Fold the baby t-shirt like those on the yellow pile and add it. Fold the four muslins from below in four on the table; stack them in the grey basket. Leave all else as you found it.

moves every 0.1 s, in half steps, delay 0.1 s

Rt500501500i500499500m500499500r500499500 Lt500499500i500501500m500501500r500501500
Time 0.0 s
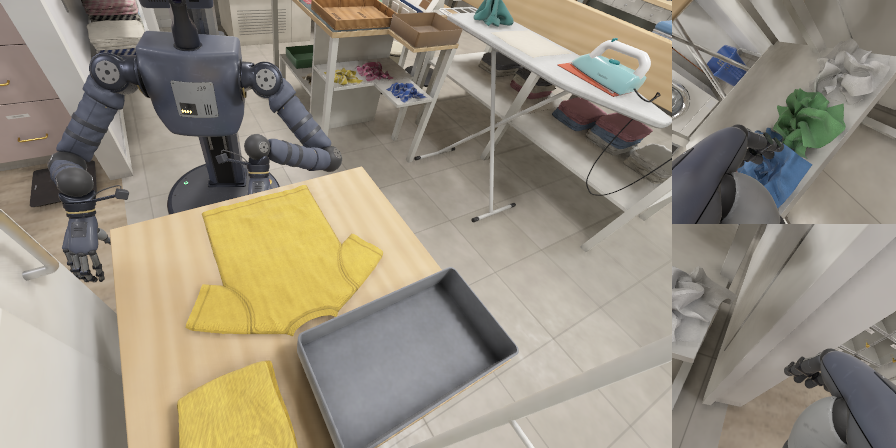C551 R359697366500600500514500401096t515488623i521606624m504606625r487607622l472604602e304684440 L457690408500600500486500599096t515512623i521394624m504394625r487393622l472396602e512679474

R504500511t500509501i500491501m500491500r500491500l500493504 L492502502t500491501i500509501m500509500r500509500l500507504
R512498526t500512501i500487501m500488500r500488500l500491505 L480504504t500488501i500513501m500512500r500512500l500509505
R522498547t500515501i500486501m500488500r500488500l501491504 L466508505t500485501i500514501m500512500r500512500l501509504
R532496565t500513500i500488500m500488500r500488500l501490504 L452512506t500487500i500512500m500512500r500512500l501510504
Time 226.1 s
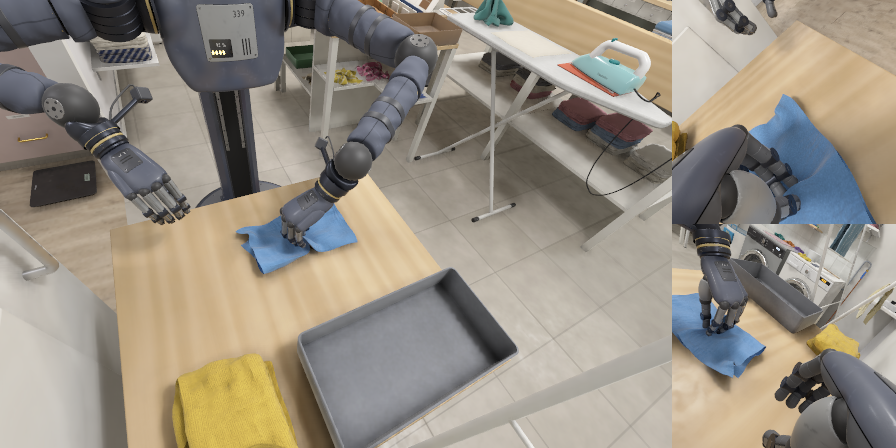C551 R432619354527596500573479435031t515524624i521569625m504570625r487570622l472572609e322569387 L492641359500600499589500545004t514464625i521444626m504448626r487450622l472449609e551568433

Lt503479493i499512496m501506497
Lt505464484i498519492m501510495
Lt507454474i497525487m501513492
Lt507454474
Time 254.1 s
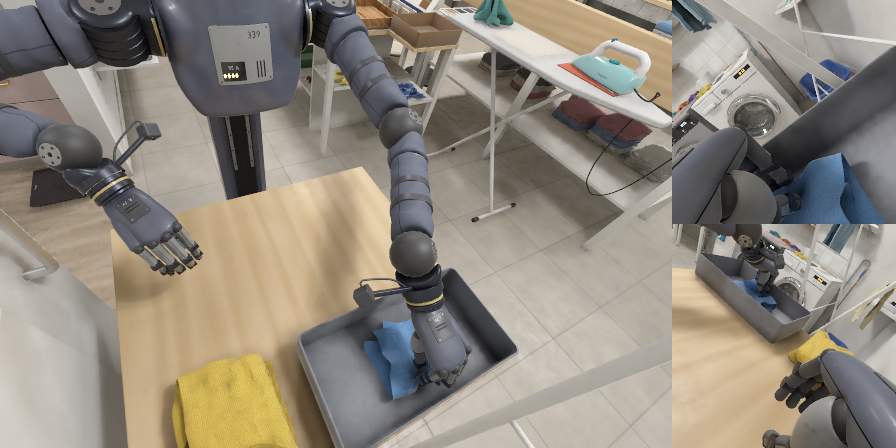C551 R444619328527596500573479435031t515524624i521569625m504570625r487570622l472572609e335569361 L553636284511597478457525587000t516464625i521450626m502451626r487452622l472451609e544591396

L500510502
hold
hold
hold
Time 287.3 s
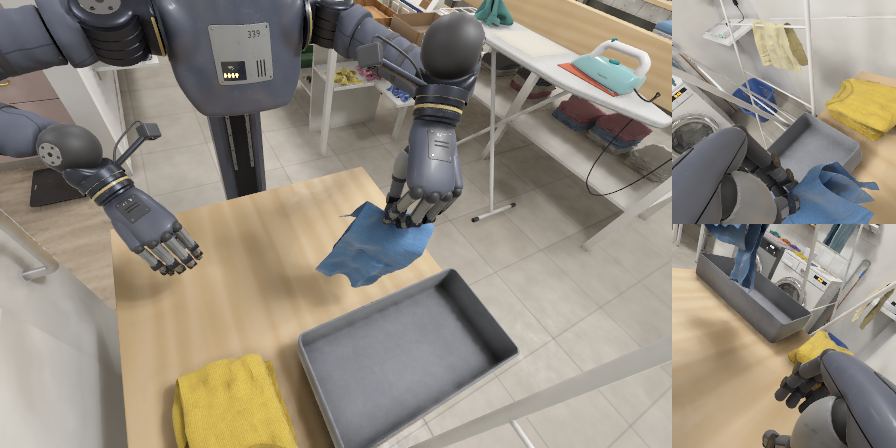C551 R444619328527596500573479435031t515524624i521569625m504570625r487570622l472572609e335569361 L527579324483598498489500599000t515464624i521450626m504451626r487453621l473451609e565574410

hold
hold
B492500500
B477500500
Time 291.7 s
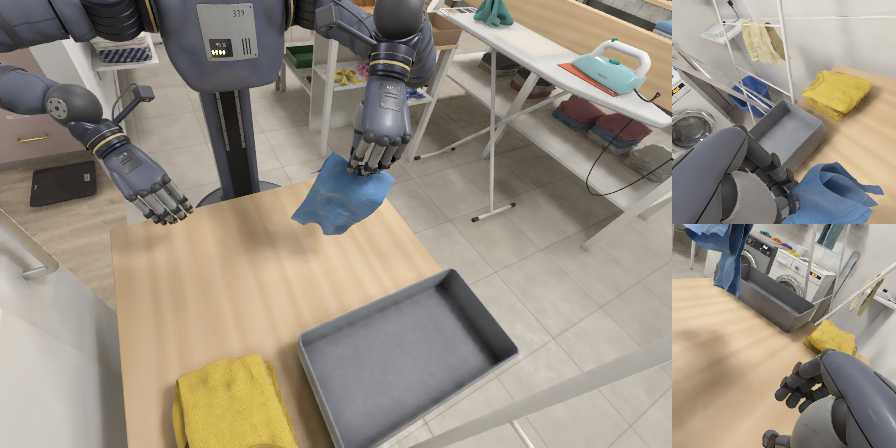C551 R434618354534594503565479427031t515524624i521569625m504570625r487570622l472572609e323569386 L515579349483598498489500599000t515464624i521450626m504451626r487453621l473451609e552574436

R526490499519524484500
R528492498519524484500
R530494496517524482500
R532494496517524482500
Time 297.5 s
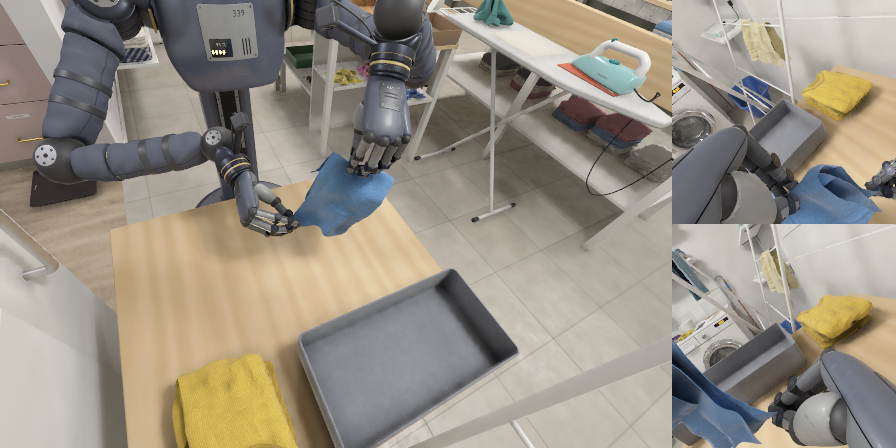C551 R490616347591538482480500402000t514546624i522551626m505547625r487547622l472549610e373614373 L515579349483598498489500599000t515464624i521450626m504451626r487453621l473451609e552574436

hold
hold
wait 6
R494496493
R487494486e486486493
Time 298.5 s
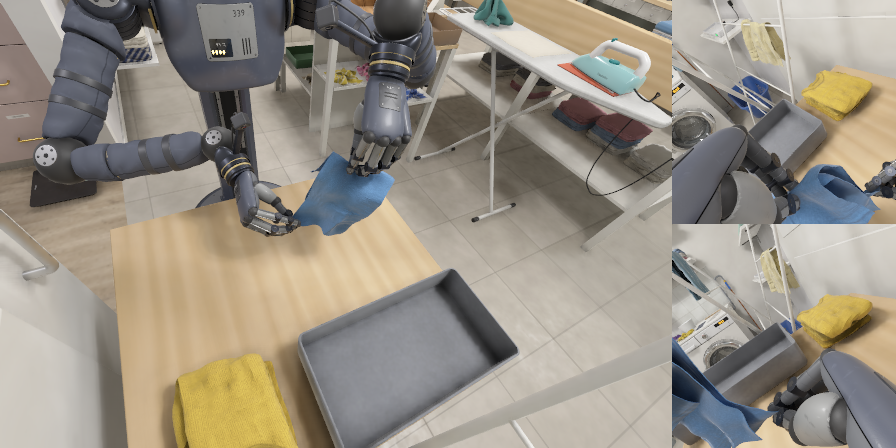C551 R490616347591538482480500402000t514547623i522551626m504547625r487547622l472549610e373614373 L515579349483598498489500599000t515464624i521450626m504451626r487453621l473451609e552574436

R484492483
R487492484
R492494489
hold
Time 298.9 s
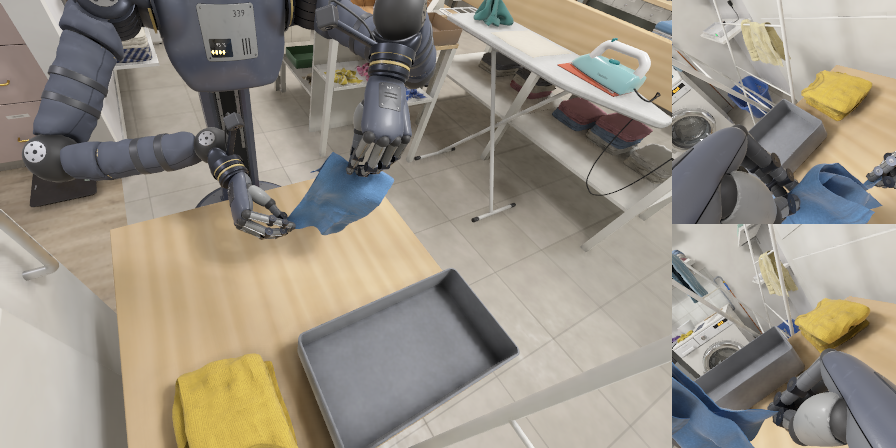C551 R487615344591538482480500402000t514547623i522551626m504547625r487547622l472549610e370611372 L515579349483598498489500599000t515464624i521450626m504451626r487453621l473451609e552574436

hold
hold
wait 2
R491482496502490508500 L503506504500502502500t505461480i497525487m501513493
R484464491501480516500 L508512509t504472488i498514493m500504496r499493502l498494501
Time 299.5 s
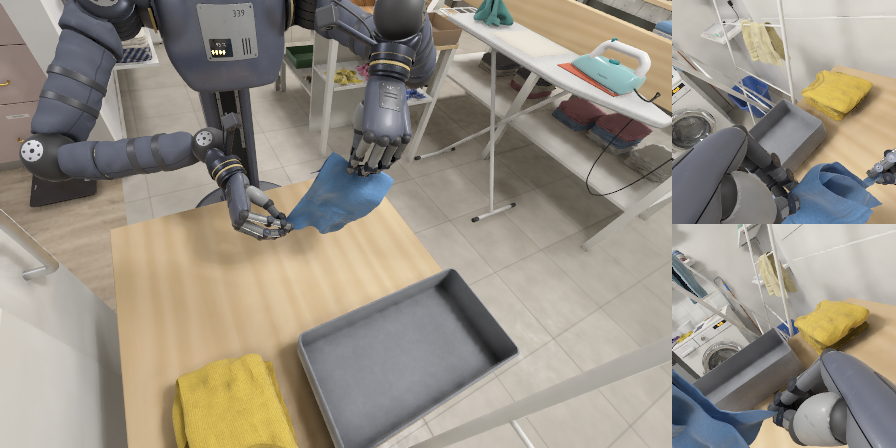C551 R487614343591538482480500402000t514547623i522551626m504547625r487547622l472549610e370611372 L515579349483598498489500599000t515464624i521450626m504451626r487453621l473451609e552574436

R480452490500476520500 L510516510500502502500t501497498i500493500m500489499r499486501l498486501
R480454492502474520500 L508516509499504504500t500515501i500478500m500478500r499477501l500474500
R480454490502474522500e468420472 L508516509499504504500t499520501m501481500r500480499l501480499
R482456491500476520500e473422477 L510516510501504504500i498482499m500485500r501487499
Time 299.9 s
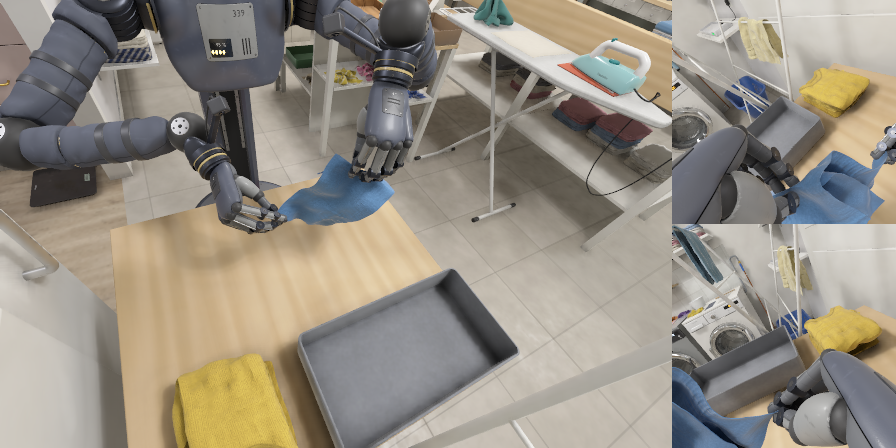C551 R483606342587550497497499400000t514548623i522551626m504547625r487547622l472549610e363598366 L516582351481598498491500600009t516464623i522442626m504440625r486439622l471436610e554577438

R485462495499482516500 L513514514t500507500i499493500r501494499l501495499
R489468498499484515500 L516512517501504504500m500497500
R491464498497482517500t507535478 L523514524499504506500
R491454498494480522500 L531520530500506508500
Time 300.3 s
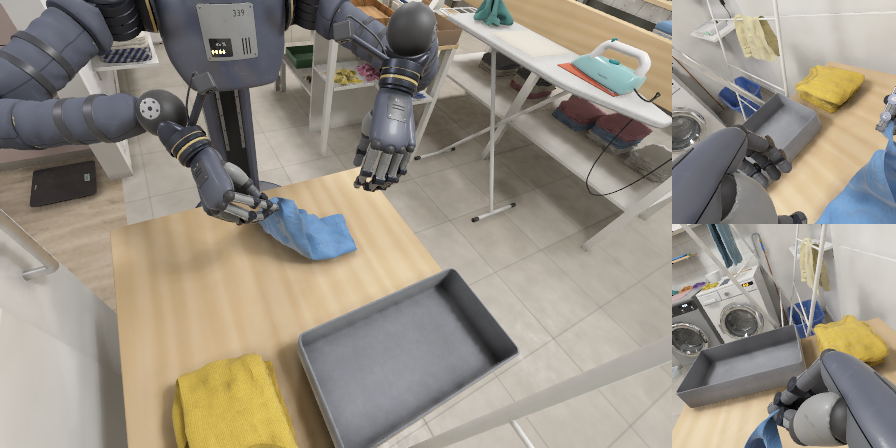C551 R480599341579560509512499401000t514548623i522551626m504547625r487547622l472549610e359585363 L519585354478598499493500600041t515481624i521425626m504425625r487425621l472424609e556579442

R492450500493478524500 L532524534500506508500
R494452499493478524500 L530524537500506508500
R494454499495478524500 L526526538500506508500
R496454501495476524500 L524528536500506508500
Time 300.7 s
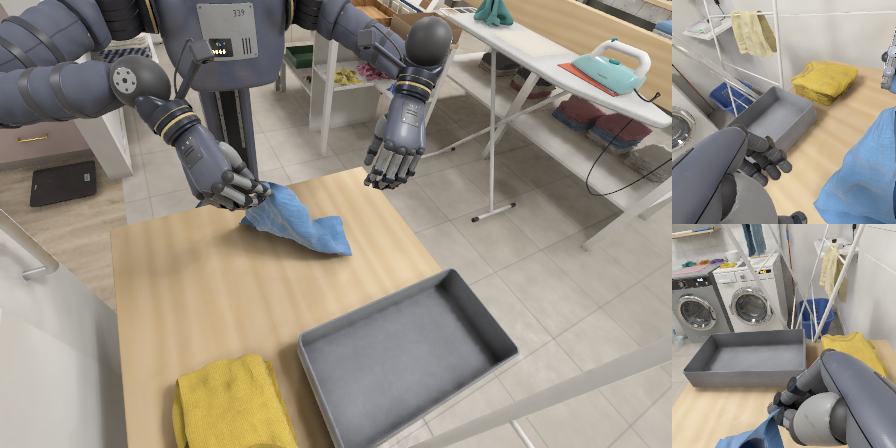C551 R477589341566573517527498404000t514548623i522551626m504547625r487547622l472549610e360574360 L525590361472596499497500600041t515481624i521426626m504425625r487425621l472423609e560584451

R498456502495476524500 L522530536500506510500
R500458502493476524500 L520532537500506510500
R503458504490476522500e525456491 L520532539501506514500e505512525
R503460505488476519500 L518536539502504518500e509520553
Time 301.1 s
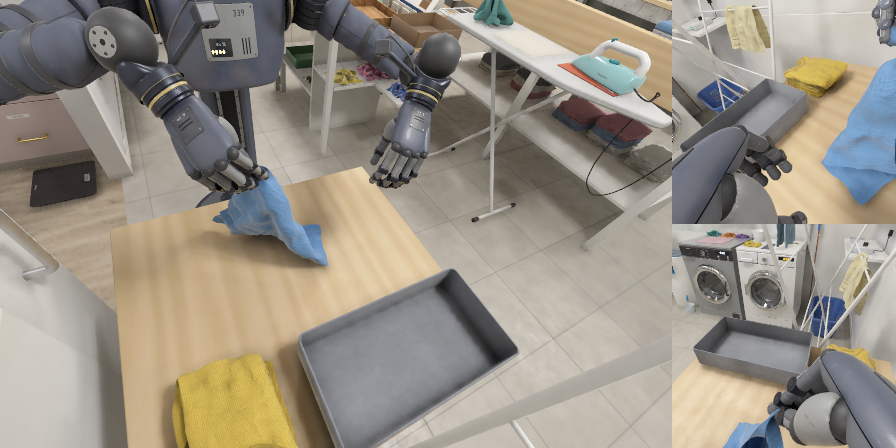C551 R476580341549584523543500410000t514549623i522551626m504548625r487547622l472549610e365565358 L529596369466594500502501600041t515481624i521426626m504425625r487425621l472423609e563588462

R506462507488476519500 L514538540500502520500
R507464507488476519500 L513540542500502520500
R510466508486476519500 L511542543502502520500
R510470508487478517500 L508544541502502520500
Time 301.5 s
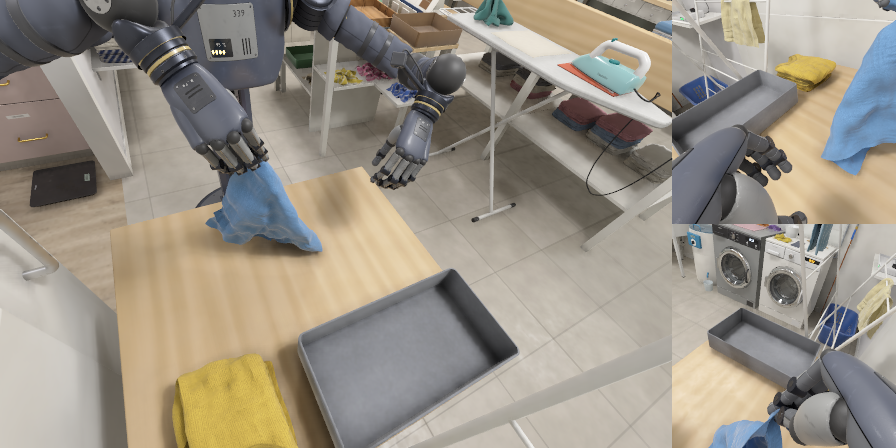C551 R477572342532592523559499419000t513549623i522550626m504548625r487547622l472549610e371557356 L532604377453588502504500600041t515481624i521426626m504425625r487425621l472423609e564593474

R507476507489482515500 L507536533501502516500
R505482503492488510500 L505524524500502510500
R502492502497494505500
R500498500 L498504502
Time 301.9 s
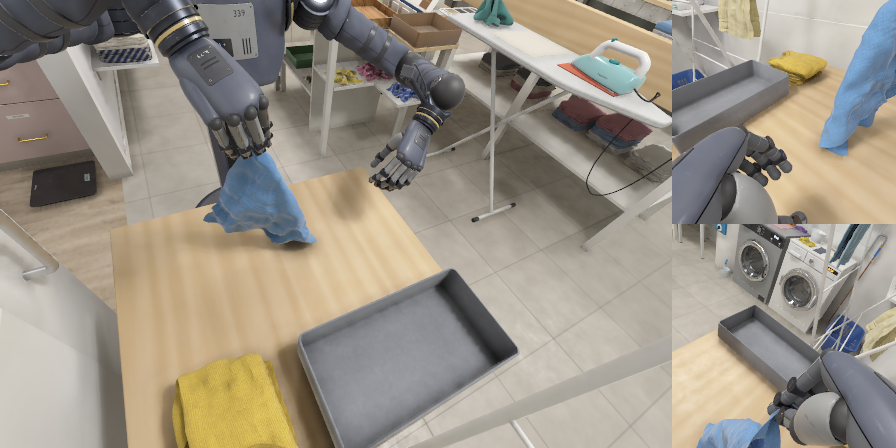C551 R478567344519596518569500428000t513549622i522550626m504548625r487547622l472549610e377552356 L533611385443582503506500600041t515481624i521426626m504425625r487425621l472423609e564596483

L498500500
hold
hold
hold
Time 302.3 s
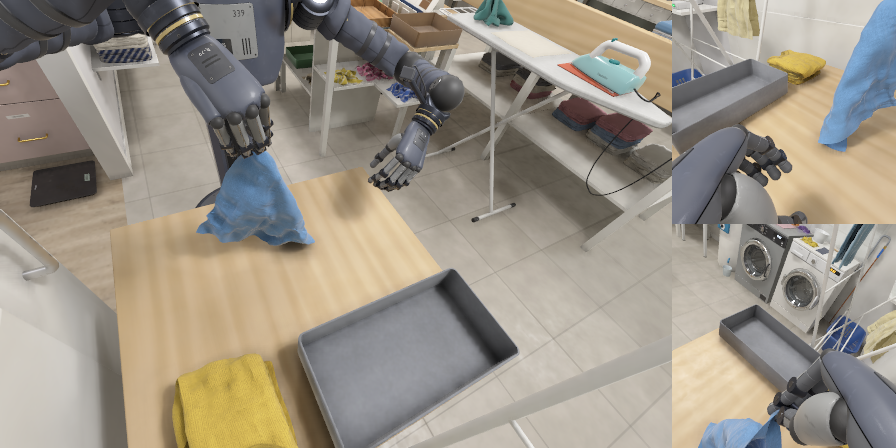C551 R478567344518597518570500429000t513549623i522550626m504548625r487547622l472549610e377552356 L533612385443582503506500600041t515481624i521426626m504425625r487425621l472423609e564596484

hold
hold
hold
hold
